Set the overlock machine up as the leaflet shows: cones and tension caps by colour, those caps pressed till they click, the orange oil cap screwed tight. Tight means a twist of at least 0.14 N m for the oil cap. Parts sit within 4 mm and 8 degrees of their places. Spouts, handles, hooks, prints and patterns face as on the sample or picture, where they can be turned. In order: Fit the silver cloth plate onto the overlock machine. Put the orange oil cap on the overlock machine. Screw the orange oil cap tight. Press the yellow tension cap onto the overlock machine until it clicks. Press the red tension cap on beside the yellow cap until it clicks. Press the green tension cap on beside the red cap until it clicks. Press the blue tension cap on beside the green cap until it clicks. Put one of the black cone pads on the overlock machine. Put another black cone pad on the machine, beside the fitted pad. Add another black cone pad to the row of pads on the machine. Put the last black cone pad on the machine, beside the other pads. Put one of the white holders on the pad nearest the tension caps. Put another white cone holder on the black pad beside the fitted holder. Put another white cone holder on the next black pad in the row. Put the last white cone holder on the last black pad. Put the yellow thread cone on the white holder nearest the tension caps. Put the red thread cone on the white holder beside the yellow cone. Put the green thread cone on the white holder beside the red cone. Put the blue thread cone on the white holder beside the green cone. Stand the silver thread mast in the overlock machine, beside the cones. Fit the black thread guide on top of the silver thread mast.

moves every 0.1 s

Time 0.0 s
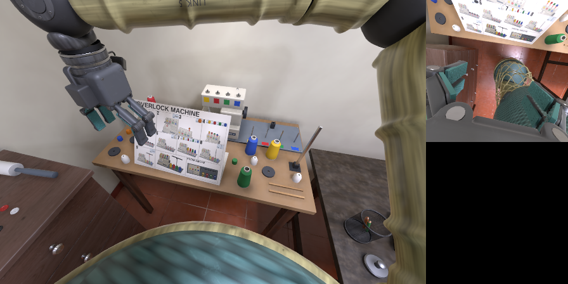C547 R452567316500600500593500462112e572510320 E522546

hold
R500499500
R500496500e500496500
R500491500e500491500
R500487500e500487500
R500485499e500484500
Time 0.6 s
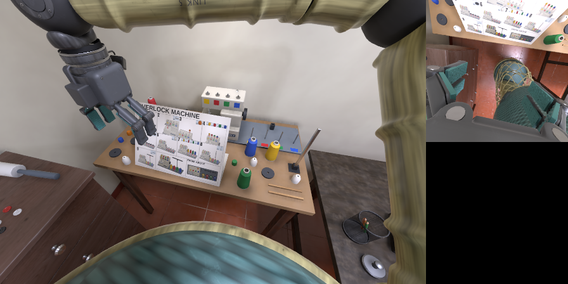C547 R452567316500600500593500462112e572510320 E522546

R500481500e500481500
R500477500e500479500
R499474500e500477499
R499476500e500478499
R500479499e500480500
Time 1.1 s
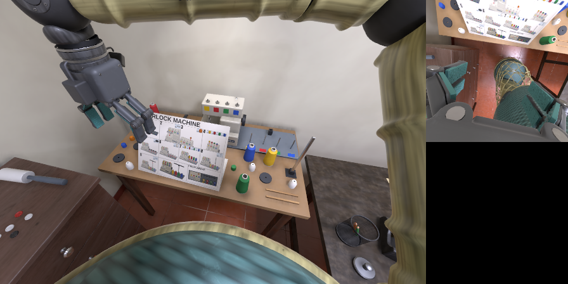C547 R451565316500600500593500462112e572509319 E522546

R500480500e500480500
R500480500e500480500
R500482500e500481500
R500483500e500482500
R500482500e500482500
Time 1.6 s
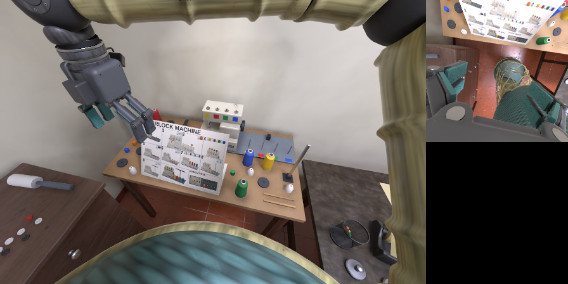C547 R452565316500600500593500462112e572509319 E522546

R500481499e500482500
R500481499e500482500
R500481500e500481500
R500482500e500481500
R500481500e500481500
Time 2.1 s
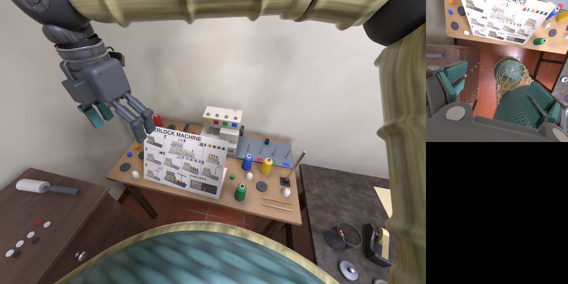C547 R452565316500600500593500462112e572509319 E522546

R500481500e500481500
R500481500e500481500
R500482500e500481501
R499480500e500480501
R499479500e500479500
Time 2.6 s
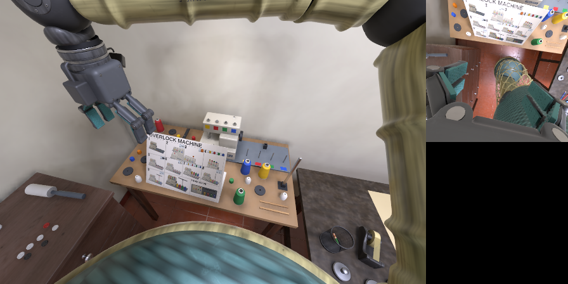C547 R452566316500600500593500462112e572509320 E522546

R500478500e500479499
R500481499e500481500
R500481500e500481500
R500481500e500481500
R500481500e500481500
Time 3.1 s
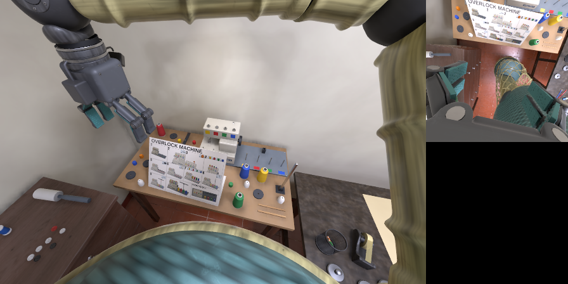C547 R452565316500600500593500462112e572509319 E522546

R500481500e500481500
R500481500e500481500
R500482500e500481500
R500482500e500481500
R500481499e500481500
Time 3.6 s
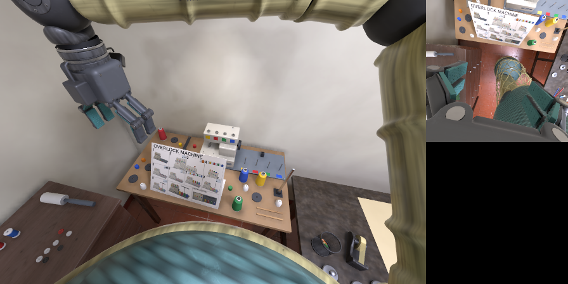C547 R452566316500600500593500462112e572509319 E522546

R500483499e500482501
R500487500e500483502
R500491500e500488501
R500495500e500495500
hold
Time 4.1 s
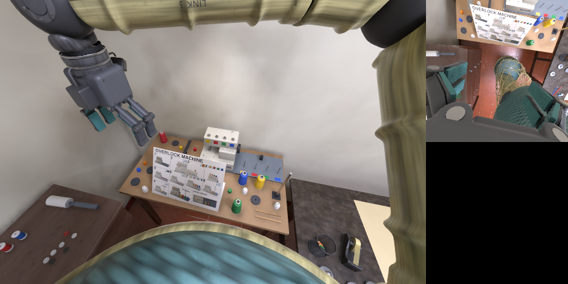C547 R452567316500600500593500462112e572510320 E522546

hold
hold
hold
B500500504
B500500512
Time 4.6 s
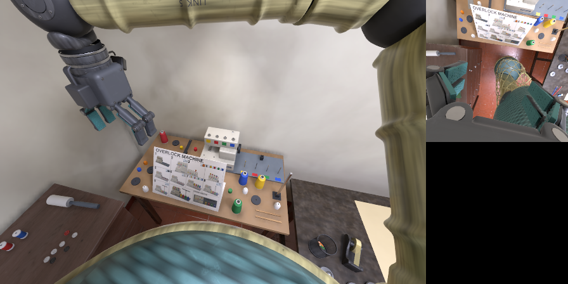C547 R452567316500600500593500462112e572510320 E522546

B500500520
R498500500 B500500528
B500500536
B500500544
B500500551
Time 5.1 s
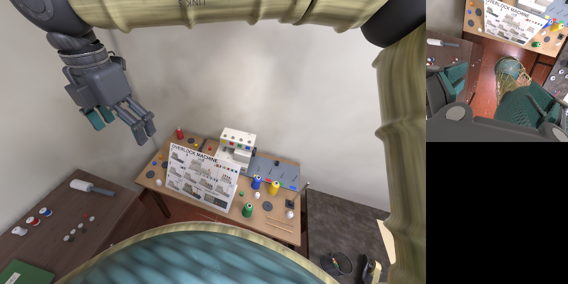C547 R451567316500600500593500462112e573510318 E522546

B500500557
B500500562
B500500567
R499500499 B500500573
B500500576
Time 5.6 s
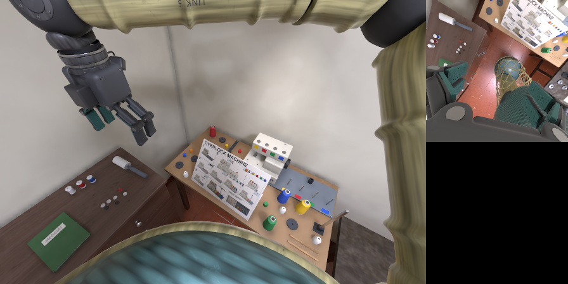C547 R451567316500600500593500462112e574510318 E522546

B500500578
R499499500 B500500580
B500500581
B500500582
B500500582
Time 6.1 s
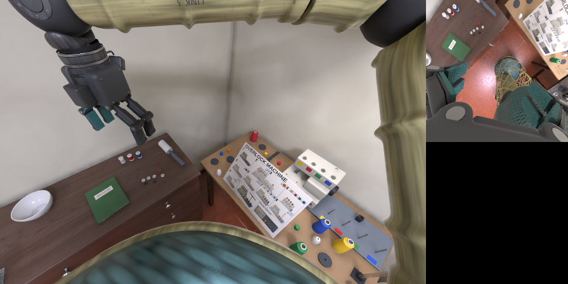C547 R451567316500600500593500462112e574510317 E522546

B500500579
B500500577
B500500573
B500500569
B500500566
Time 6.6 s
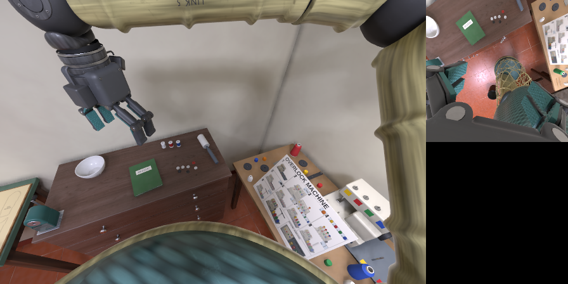C547 R451567316500600500593500462112e574510318 E522546

B500500560
B500500554
B500500547
R501500500 B500500539
B500500531
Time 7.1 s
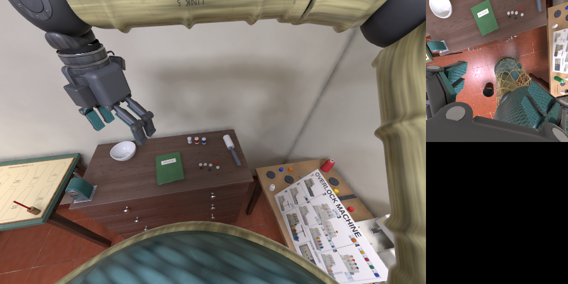C547 R451567316500600500593500462112e573510319 E522546

B500500524
B500500516
R501499500 B500500508
B504500502
R501500499 B514500500
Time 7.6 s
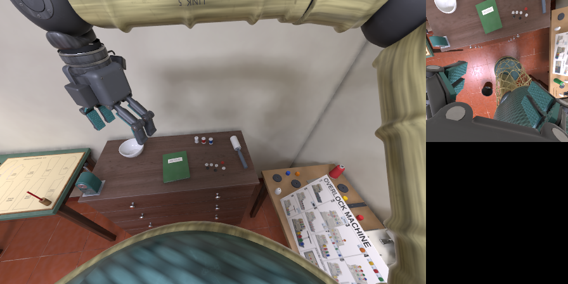C547 R452567316500600500593500462112e572510320 E522546

B527500499
B539500499
B547500499
B554500500
B558500500
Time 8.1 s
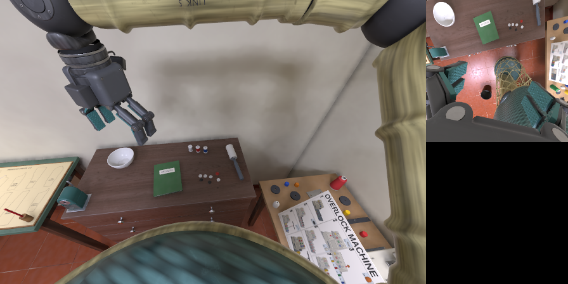C547 R452567316500600500593500462112e570510317 E522546

B557500500
B555500500
B550500500
B541500500
B531500500
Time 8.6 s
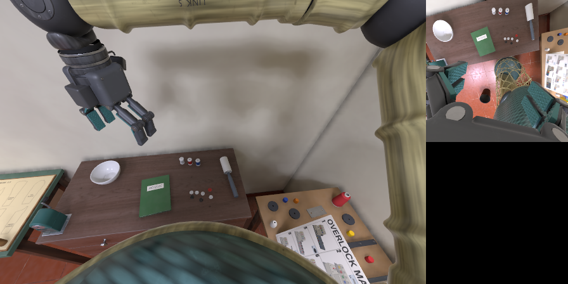C547 R451567316500600500593500462112e571510317 E522546

B518500500
B506500498
B500500492
R499499497 B500500482
B500500472
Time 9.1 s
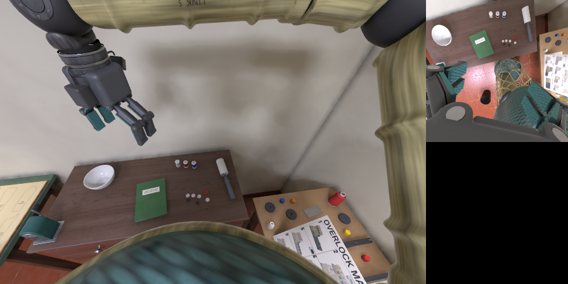C547 R452567316500600500593500462112e571510321 E522546

R503500503 B499500462
R502500501 B499500452
B500500444
R500499498 B500500437
B500500432
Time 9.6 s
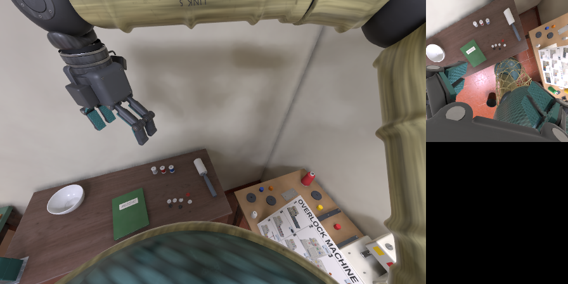C547 R452567316500600500593500462112e569510322 E522546

B500500427
B500500424
B500500422
B500500422
R500500500 B500500422
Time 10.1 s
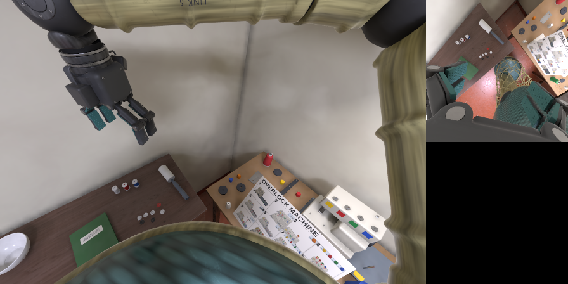C547 R452567316500600500593500462112e569510322 E522546

B500500426
B500500430
B500500434
B500500440
B500500449
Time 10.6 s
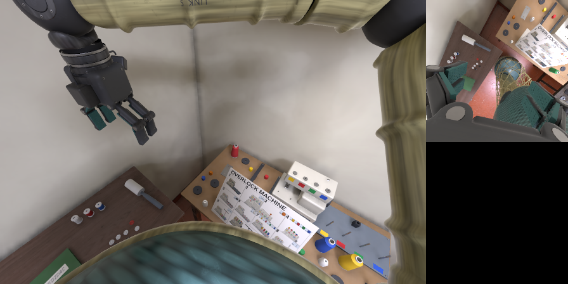C547 R452567316500600500593500462112e570510321 E522546

R499500500 B500500457
B500500465
B500500476
R499500499 B500500487
R498500500
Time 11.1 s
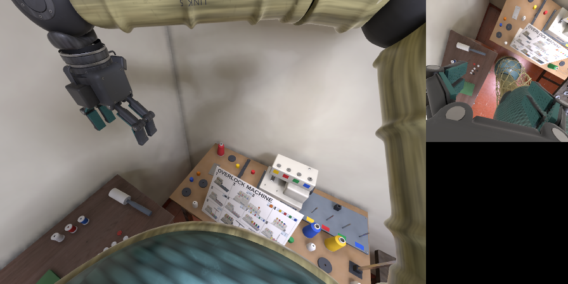C547 R452567316500600500593500462112e571510320 E522546

hold
hold
hold
hold
E495500
